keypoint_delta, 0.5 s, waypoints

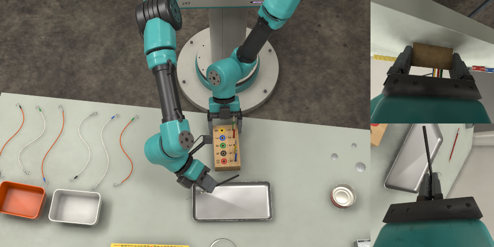R -25 1347 387, 67 63 -40, 53 -78 -34, 4. L 27 1430 601, 2 78 -62, 100 0 3, 80. Camera 2260, -7 92 40, 100 7 0

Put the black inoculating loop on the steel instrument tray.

R545528483483516507467529493 L500500500490500500510500500
